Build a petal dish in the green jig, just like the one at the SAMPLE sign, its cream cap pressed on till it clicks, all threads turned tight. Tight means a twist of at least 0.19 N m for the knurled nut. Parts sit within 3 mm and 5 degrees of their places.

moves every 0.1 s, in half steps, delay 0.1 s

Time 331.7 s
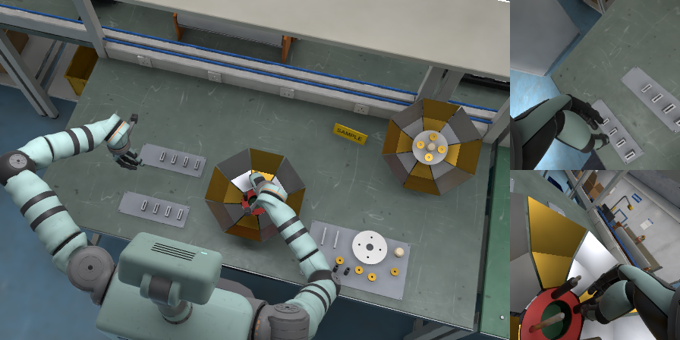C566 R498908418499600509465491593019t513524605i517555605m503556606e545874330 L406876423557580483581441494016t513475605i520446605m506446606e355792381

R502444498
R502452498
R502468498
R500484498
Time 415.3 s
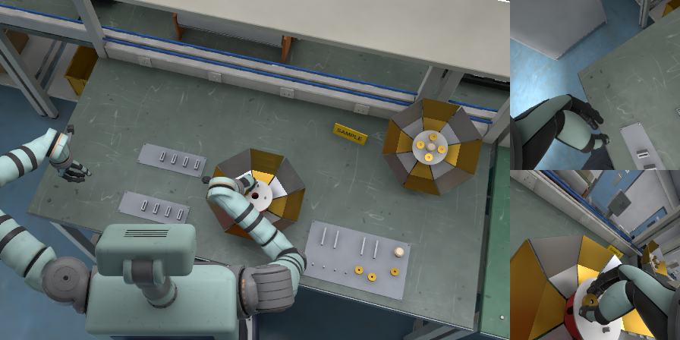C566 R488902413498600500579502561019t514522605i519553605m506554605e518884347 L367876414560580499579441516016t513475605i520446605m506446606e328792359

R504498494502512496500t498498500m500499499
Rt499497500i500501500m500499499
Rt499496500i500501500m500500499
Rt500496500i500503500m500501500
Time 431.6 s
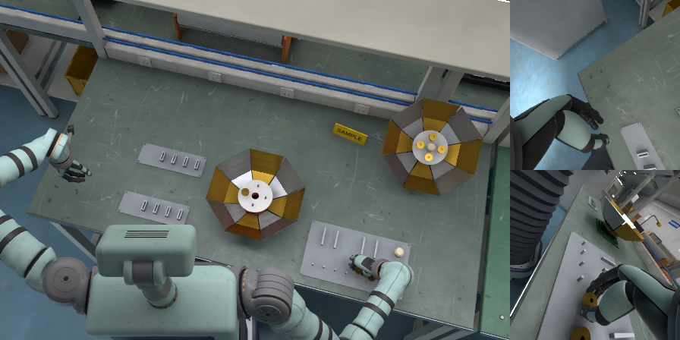C566 R579923354500600500429500570019t513522604i520553605m505554605e552870284 L367876414560580499579441516016t513475605i520446605m506446606e328793360

R456442531500452500500
R443436543500434500500t501509498i499496499m500495498
R431434551500422502500t501510498i499495499e557466563
R427434553500416502500t501511498m500494498
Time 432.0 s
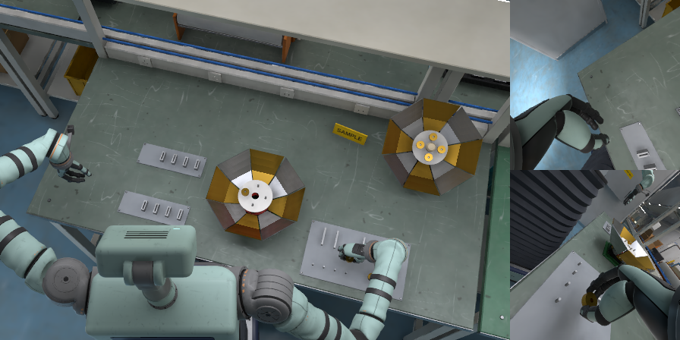C566 R568910361501600500407501536018t513522604i520553605m505554605e561864288 L367875414559580499579441516016t513475605i520446605m506446606e328793360

R427434553500416502500
R427438551500414502500
R429444549500414502500e534456614
R435452545500412502500e518462620
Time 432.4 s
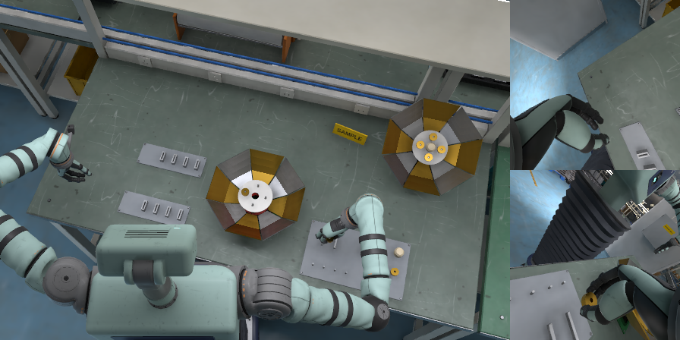C566 R552897374500600500404500472018t513523605i520553605m505554605e572854308 L367876414559580499580441516016t513475605i520446605m506446606e328792360

R437460545500410502500e508456624
R439468543500408500500e500442626
R443476541500406500500e490436624
R447486539500406502500e476440618
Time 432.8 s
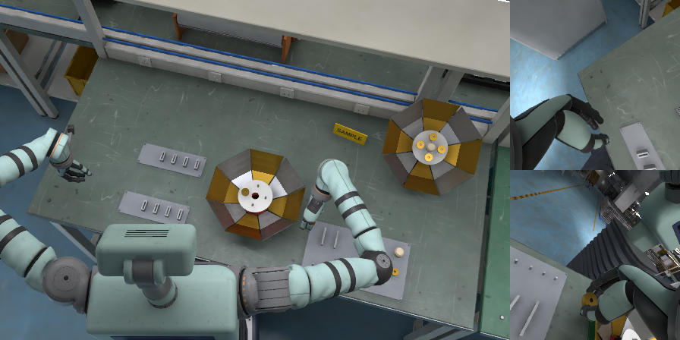C566 R538890384501600500446500416018t513523605i520553605m505554605e575844335 L367875414559580499580441516016t513475605i520446605m506446606e328792359

R446494535500406502500e463450609
R448494535502404502500e453454601
R448494535502402500500e445454595
R448494535502404500500e441456585
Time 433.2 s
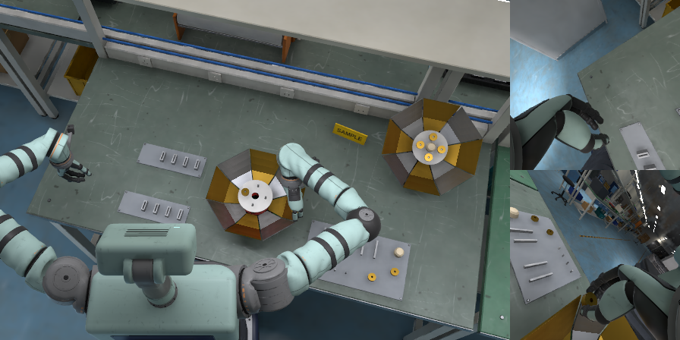C566 R526889392500600500518500402018t513523605i520553605m506554605e567832360 L367876414559580499579441516016t513475605i520446605m506446606e328792359

R448496533500404500500e439460573
R448496535500404500500e439464563
R448496535502404500500e445476549
R450498533502404500500e452490537
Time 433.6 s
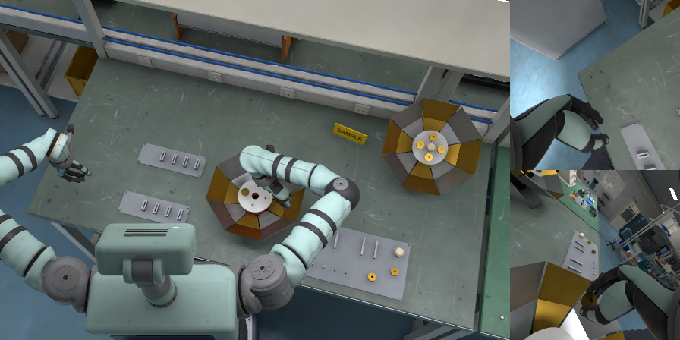C566 R515889401500600499580499441018t513523605i520553605m506554605e554823377 L367876414560580499579441516016t513475605i520446605m506446606e328792359

R454500531500410502500e466512520
R466516522500434502500
R480532512502460502500
R492534504502482502500
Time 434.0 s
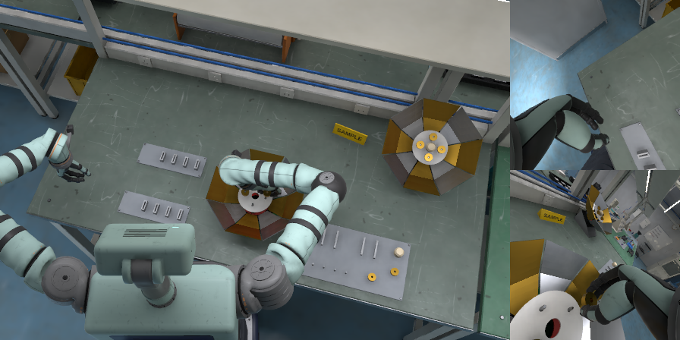C566 R506892407501600499600499496018t513523605i520553605m506554605e546824382 L366876414560580499579441516016t513475605i520446605m506446606e328792359

R500528500
R502516496500500500500t502509498i499496499
Rt501507498m500495498
hold
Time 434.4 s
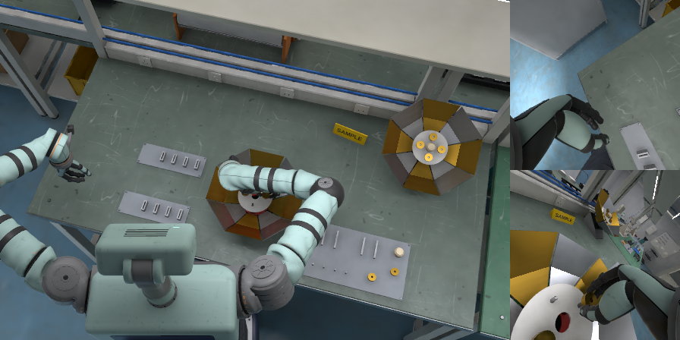C566 R505897408501600499600499501018t513523605i520553605m506554605e545831381 L367876414560580499579441516016t513475605i520446605m506446606e328792359

hold
R500502500502502502500i500497499
R500508500502502504500
R502512500
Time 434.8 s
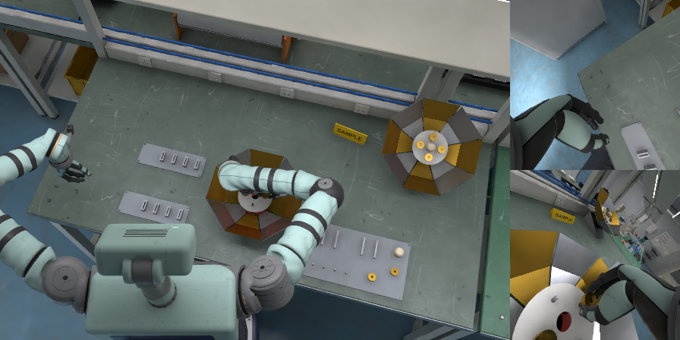C566 R505898408500600500600500500019t513522605i520553605m506553605e545832381 L366876414560580499579441516016t513475605i520446605m506446606e328792359

R502514498500500502500
R500512498
R502510498t501510498i499497499
Rt501511498i499495499
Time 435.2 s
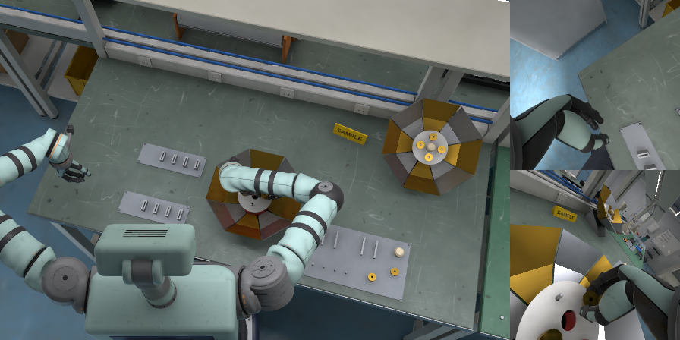C566 R505901408499600500600501500018t513522604i521553605m506552604e545835379 L366876414560580499579441516016t513475605i520446605m506446606e328792359

Rt501511497i498494498
hold
hold
R502498496502500502500t500506499i499495499m499499500
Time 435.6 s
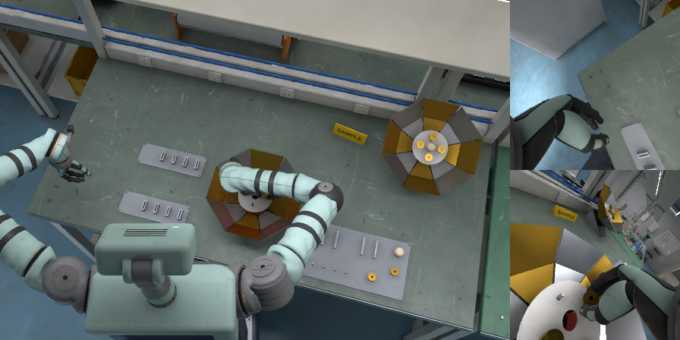C566 R505902408498600500600502500017t513523604i520554605m506551604e545836379 L366876414560580499579441516016t513475605i520446605m506446606e328792359

R502496496506500504500
R502496496510500506500t500507498
R502498496514500508500t500507498
R502498494518500510500
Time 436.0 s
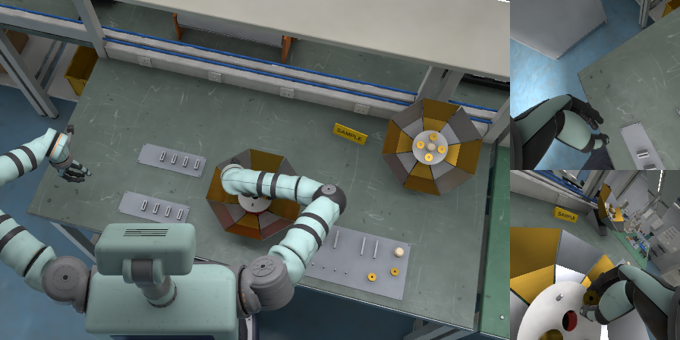C566 R505901408495600506600505500017t513523604i520554606m505552605e547837378 L367876414560580499579441516016t513475605i520446605m506446606e328792359

R502498494518500510500
R502498494518500510500t500506499
R502498494518500510500
R502498494518500512500
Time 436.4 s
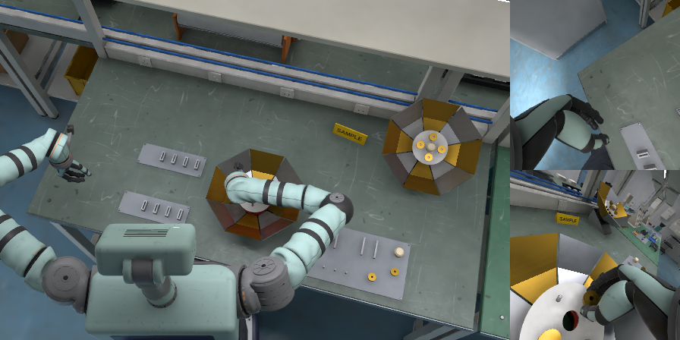C566 R505901408488597520599512501017t513523604i520554606m505552605e552840373 L367876414560580499579441516016t513475605i520446605m506446606e328792359

R502498494518500512500
R502498494518502510500i499494498
R502500494516500508500e514518476
R502498496512500506500
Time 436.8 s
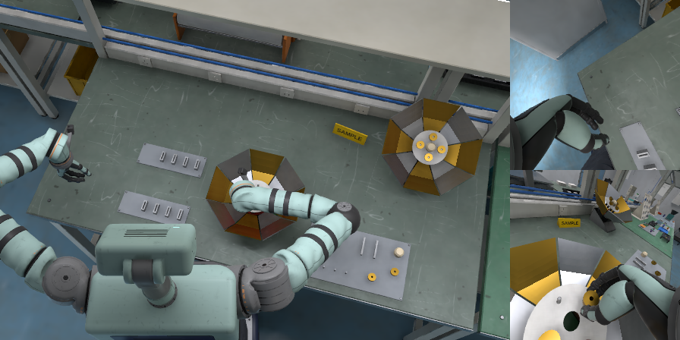C566 R505901407480592533598520503017t512523604i520554605m505552605e556842367 L367875414560580499579441516016t513475605i520446605m506446606e328792359

R502498496508500504500t501507498
R500498496504500502500t501508498m500498499
Rt501509498i499493498m500497499
hold
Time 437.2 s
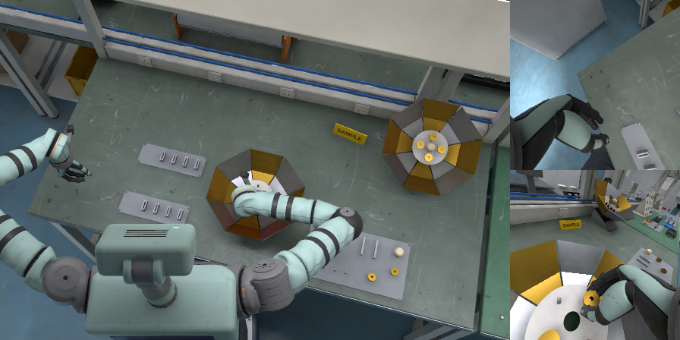C566 R505902407478590538597522504017t512523604i520554605m505552605e558844364 L367876414560580499579441516016t513475605i520446605m506446606e328792359

hold
Rt501504499i500496499m500499499
Rt500499500i499500500m500501500
Ri500501500
Rt500498500i500502500m500502500
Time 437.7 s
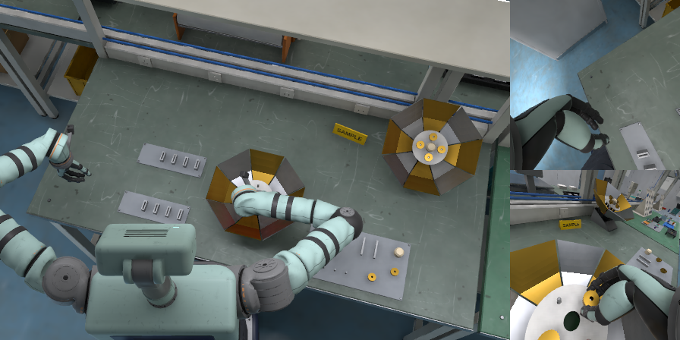C566 R505902407478590537597522504019t512522604i520555605m505552605e558844364 L367876414560580499579441516016t513475605i520446605m506446606e328792359

Rt500498500i500502500m500502500
Rt500497500i500503500m500503500
Rt500496500i500505500m500507500
Rm500508500
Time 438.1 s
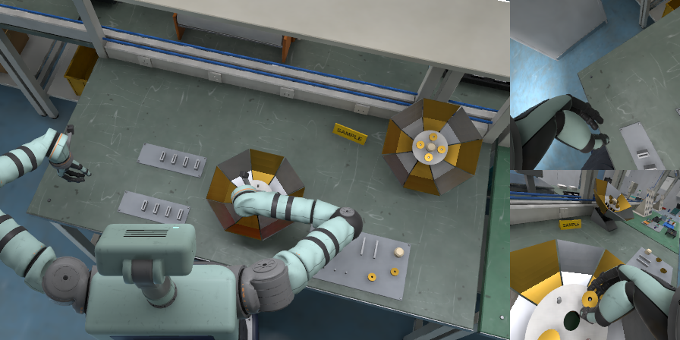C566 R505902407478590537597522504024t512520604i520558605m505555605e558844364 L367876414560580499579441516016t513475605i520446605m506446606e328792359

Rt501498500m501508501
Rm501507501
hold
R502498500496500498500
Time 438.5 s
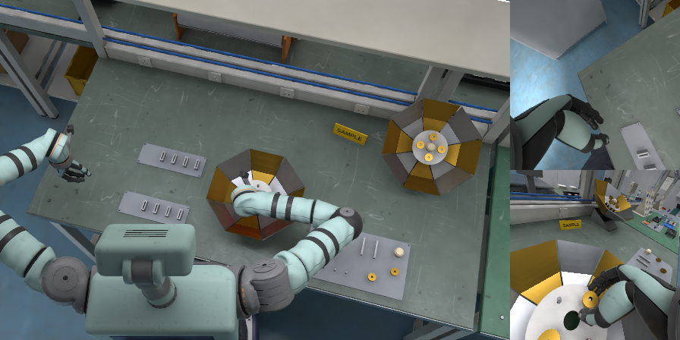C566 R505901407478590537597522504031t513518604i520561605m505561604e558844364 L366876414560580499579441516016t513475605i520446605m506446606e328792359

R500498500490500494500
R500498500484500490500m500503501
R500498502482500488500
R498496502478500488500m500502501
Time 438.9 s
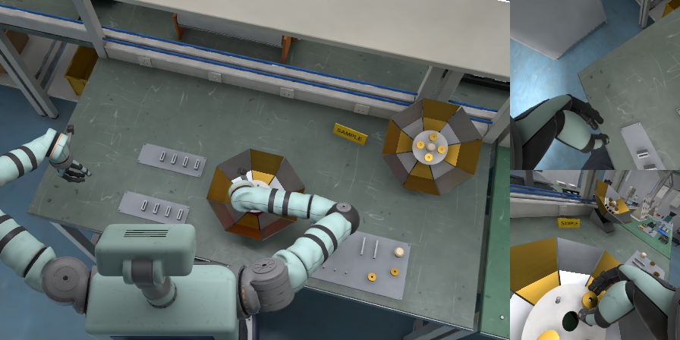C566 R505901407483594529599517503032t513518604i520561605m506563605e556843367 L367876414560580499579441516016t513475605i520446605m506446606e328792359

R498496502476500486500m500501501
R498496502478500486500m500498500
R500496500478500486500m500497500
R498496500480498488500m500497499
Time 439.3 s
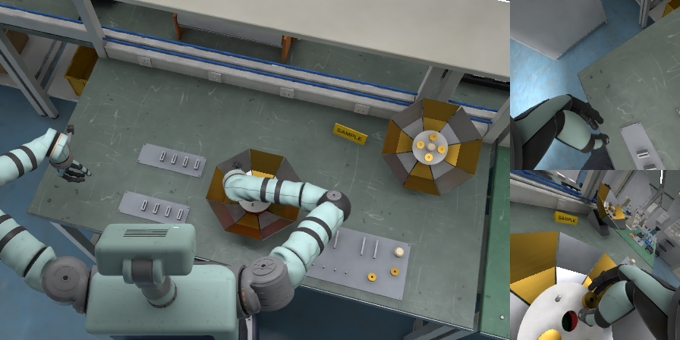C566 R505902408493599512600507500033t513517604i520561605m506564606e550839374 L367876414560580499579441516016t513475605i520446605m506446606e328792359

R498494502484498490500
R500496500488500494500
R502498498494500496500
hold
